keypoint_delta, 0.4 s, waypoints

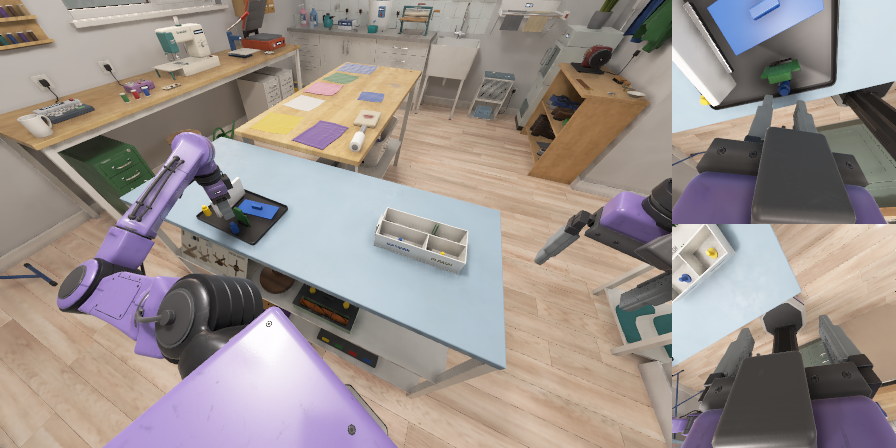R 368 297 164, 0 100 0, 71 0 -70, 94. L -344 496 497, 0 100 0, 62 0 -78, 32. Base. Head 45 48. Camera 596, 0 75 67, 100 0 0

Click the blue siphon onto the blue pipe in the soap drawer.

R500500500 L500553500500500499500500499 B500500500
